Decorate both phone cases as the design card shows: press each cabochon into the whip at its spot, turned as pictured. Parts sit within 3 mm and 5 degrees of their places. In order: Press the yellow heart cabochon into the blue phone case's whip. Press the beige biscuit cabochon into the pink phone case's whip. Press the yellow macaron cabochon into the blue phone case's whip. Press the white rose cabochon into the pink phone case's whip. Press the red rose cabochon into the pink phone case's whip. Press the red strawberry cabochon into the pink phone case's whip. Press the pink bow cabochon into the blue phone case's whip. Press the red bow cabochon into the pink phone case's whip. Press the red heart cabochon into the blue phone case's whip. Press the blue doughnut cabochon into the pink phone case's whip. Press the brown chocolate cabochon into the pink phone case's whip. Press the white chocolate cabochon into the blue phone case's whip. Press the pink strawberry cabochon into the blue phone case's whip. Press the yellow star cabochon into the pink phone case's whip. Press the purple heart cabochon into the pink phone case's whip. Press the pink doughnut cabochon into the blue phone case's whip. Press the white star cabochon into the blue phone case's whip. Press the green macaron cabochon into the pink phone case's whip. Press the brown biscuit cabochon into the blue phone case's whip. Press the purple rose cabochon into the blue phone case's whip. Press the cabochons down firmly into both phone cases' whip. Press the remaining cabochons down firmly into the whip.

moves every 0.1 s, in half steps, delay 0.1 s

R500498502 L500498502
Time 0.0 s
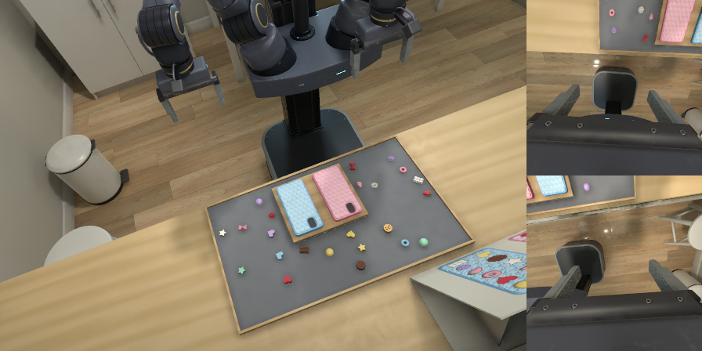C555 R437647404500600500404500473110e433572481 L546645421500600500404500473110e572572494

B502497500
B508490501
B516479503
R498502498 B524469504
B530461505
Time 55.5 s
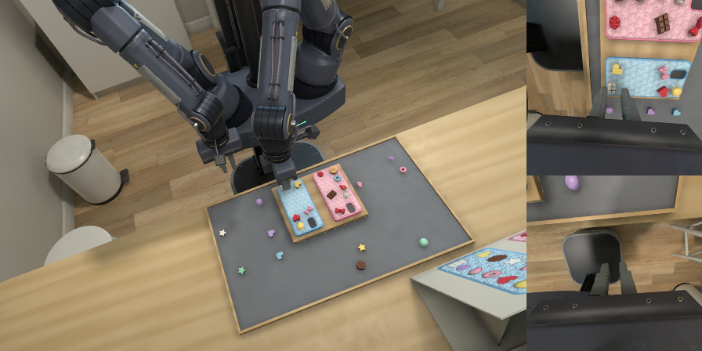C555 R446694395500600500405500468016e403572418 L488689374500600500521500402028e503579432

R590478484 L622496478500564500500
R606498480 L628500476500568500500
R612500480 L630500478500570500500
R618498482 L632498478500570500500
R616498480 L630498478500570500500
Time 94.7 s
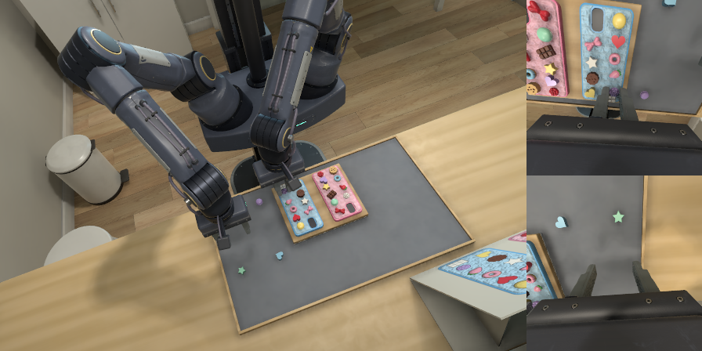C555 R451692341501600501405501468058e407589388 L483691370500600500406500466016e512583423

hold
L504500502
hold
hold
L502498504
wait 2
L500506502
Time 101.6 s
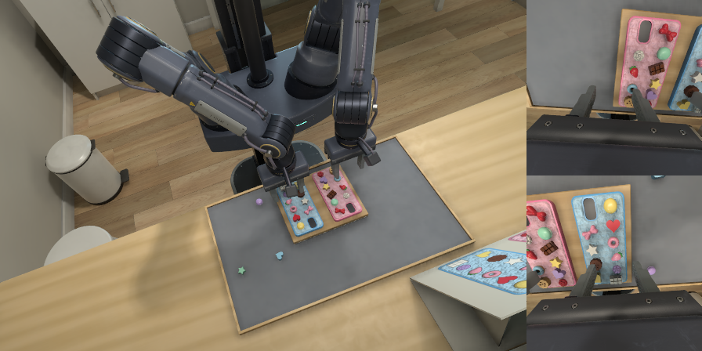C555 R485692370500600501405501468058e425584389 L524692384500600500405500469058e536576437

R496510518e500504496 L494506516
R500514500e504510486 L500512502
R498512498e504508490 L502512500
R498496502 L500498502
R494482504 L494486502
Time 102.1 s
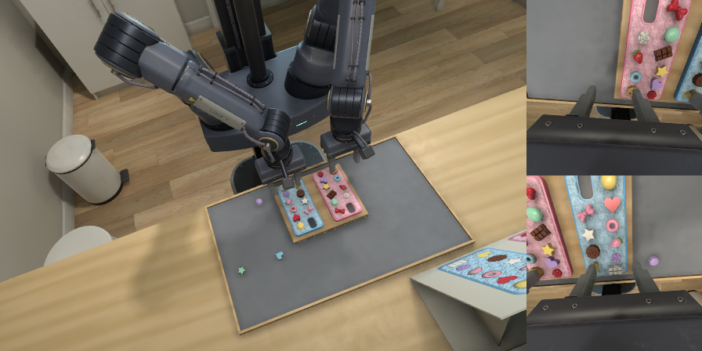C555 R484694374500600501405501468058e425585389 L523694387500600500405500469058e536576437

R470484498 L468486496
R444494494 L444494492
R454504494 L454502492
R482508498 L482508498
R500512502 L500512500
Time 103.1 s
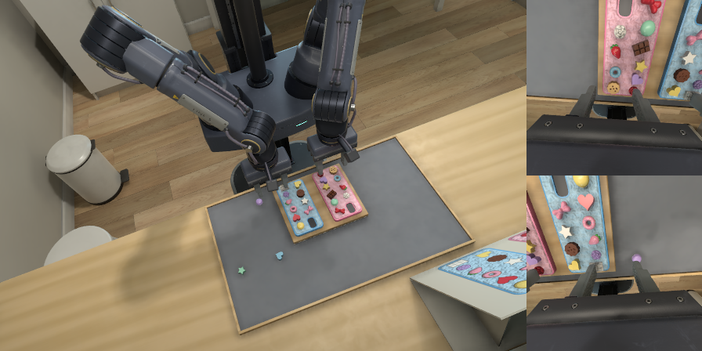C555 R475692372500600501405501468058e419583392 L515692386500600500405500469058e532576435

R502504472 L508504474
R500510490 L502510492
R500512502 L498512502
R500510504 L500510502
R500496502 L500496502
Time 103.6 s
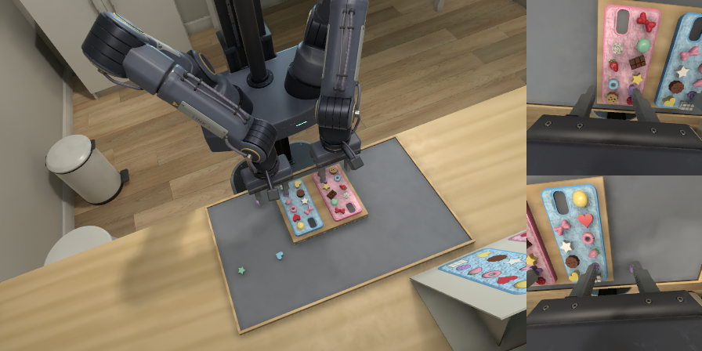C555 R476694367500600501405501468058e420585389 L516694381500600501405500469058e532578432

R502482498 L502484498
R508482478 L504484478
R512494462 L508492460
R510504468 L508504468
R504508490 L502510490
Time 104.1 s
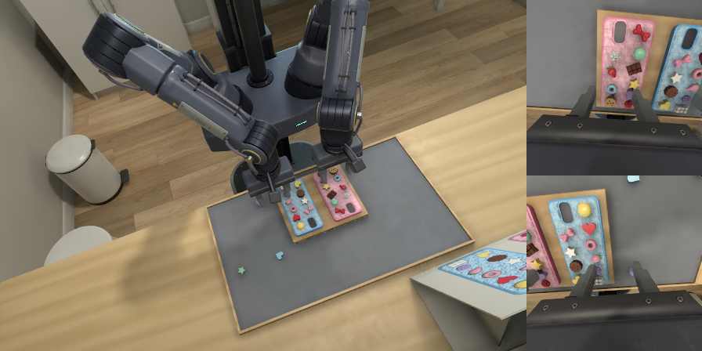C555 R478692362500600501405501468058e421586387 L518692375500600501405500469058e532579429

R502510502 L498512502
R500510504 L500510502
R500498502e496504496 L502496502
R500484498 L502482498
R510484478 L510484480
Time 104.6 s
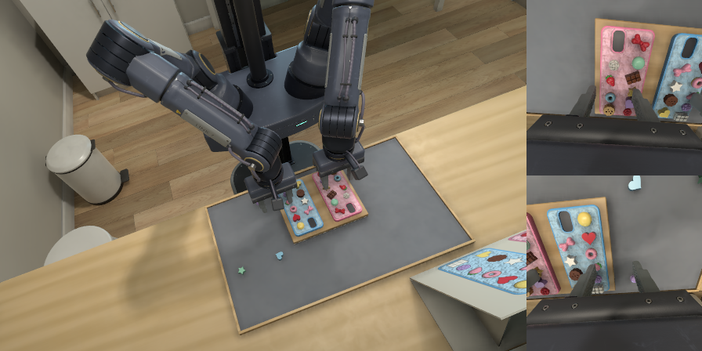C555 R478694361500600501405501468058e421587387 L518694375500600501405500469058e532580429

R518492462 L518492464
R514504470 L516506472
R504510490 L504510490
R500512502 L498512502
R500510502 L500510504
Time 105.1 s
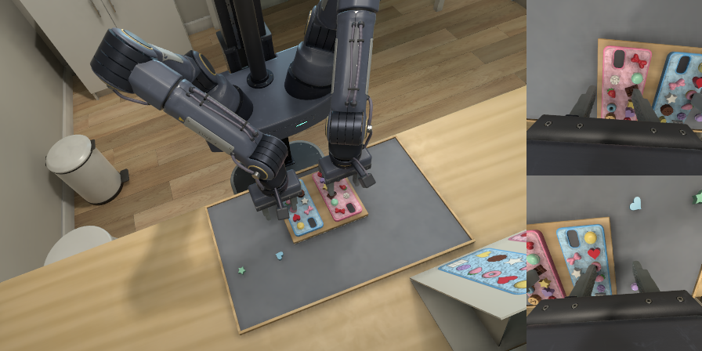C555 R480694356500600501405501468058e423589384 L520694369500600501405500469058e533582426

R500496502 L502496502
R500482498 L502482498
R506484480 L506484478
R510492462 L510492462
R508504470 L508502468
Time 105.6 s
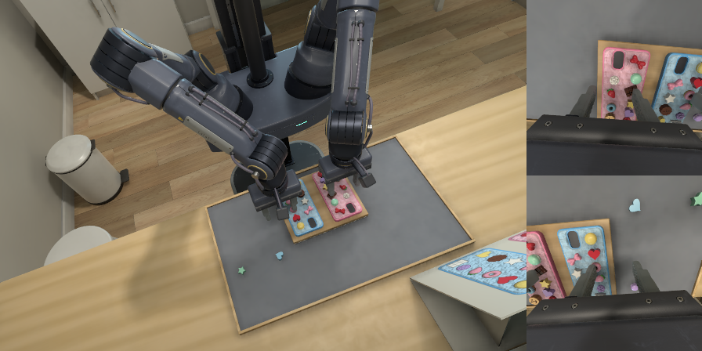C555 R481692353500600500405501468058e424590383 L521692367500600500405500469058e533583424

R502510488 L502506488
R500512502 L500510502
R500510504 L500510504
R500496502 L500498502
R500482498 L502486498
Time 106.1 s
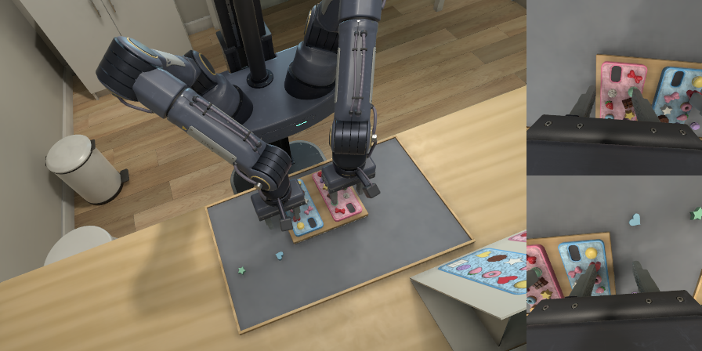C555 R482694350500600501405501468058e424592381 L522694364500600500405500469058e533584422

R508482478 L508486478
R516492460 L514494462
R514504468 L512502470
R506506488 L506504488
R500508502 L500506500
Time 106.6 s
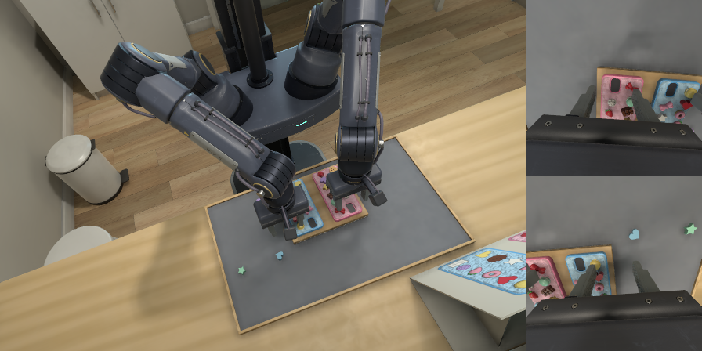C555 R484693344500600501405501468058e427594379 L524693357500600501405500469058e533587419

R498508502 L500508502
R500498502 L500500502
R500484502 L502486502
R496472500e490494504 L504472504
R490462498498500500540e484490508 L508460506500500500540
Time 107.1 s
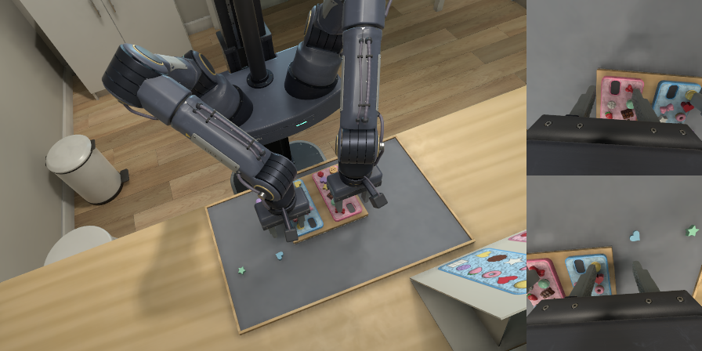C555 R484692344500600501405501468058e426594379 L524692357500600500405500469058e534586420

R476448494498500500540 L522448510500500500540
R462438490500500500540 L538440514500500500540
R452436486500500500540 L550438518500500500538
R452446486500500500539 L550446520
R462460488 L540460516
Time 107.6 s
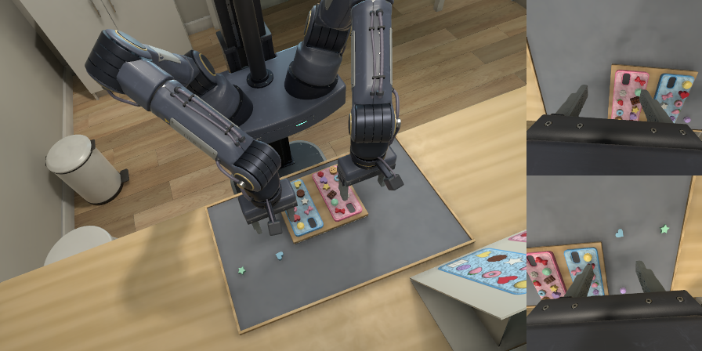C555 R476678341501600500405500468082e417588386 L533678360500600500405500469097e539580430

R474474494 L524474510
R488488498 L510488506
R496494500
L500498502
hold
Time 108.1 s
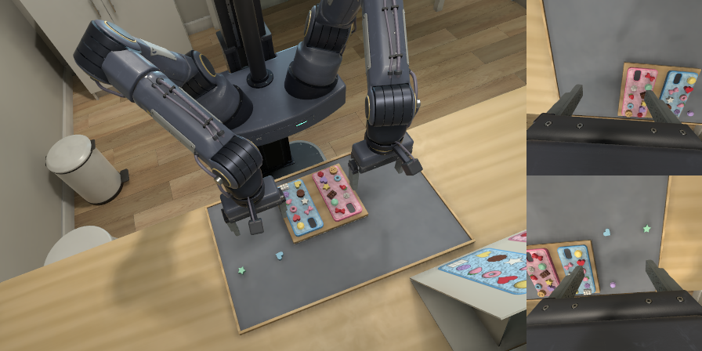C555 R471673339501600500405500468100e415587388 L537673362500600501405500469100e540579432

hold
hold
hold
hold
hold
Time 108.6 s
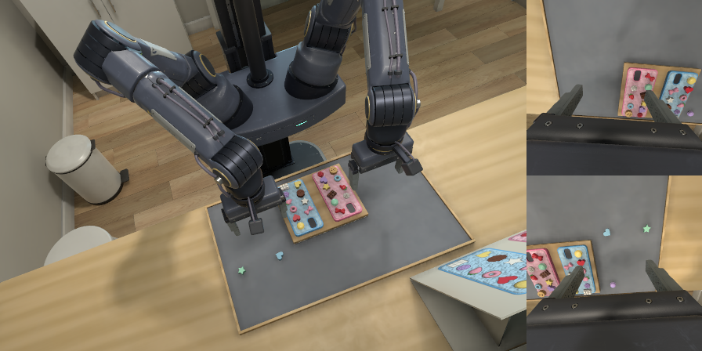C555 R471673339500600500405500468100e415587388 L537673362500600501405500469100e540579432

hold
hold
hold
hold
hold
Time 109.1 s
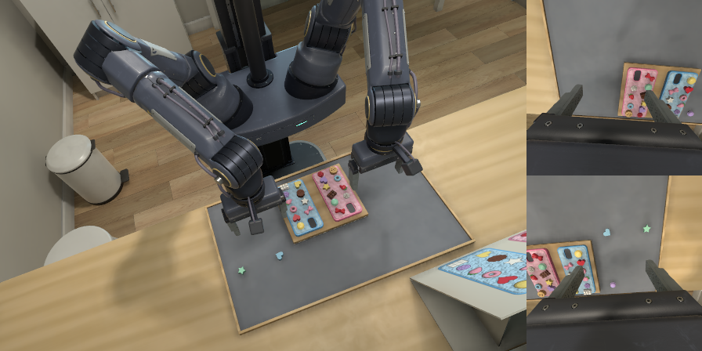C555 R471673339500600500405500468100e415587388 L537673362500600501405500469100e540579432

done
